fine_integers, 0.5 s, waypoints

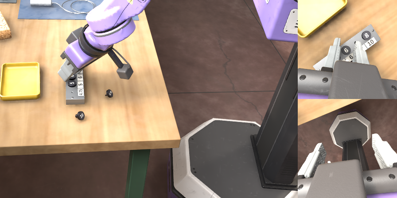R 358 -18 236, 0 0 -100, 0 -100 0, 94. L 577 248 35, 43 -31 -85, -58 -81 0, 28. Camera 446 984 616, -6 -75 -66, -99 -2 10
35826,-1825,23598,-31416,2,9,9400,57662,24838,3463,27262,-8721,7853,2781

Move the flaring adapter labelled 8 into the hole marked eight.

35808,-1830,23613,-31415,2,6,9400,58449,20508,4452,27272,-8714,7847,2781
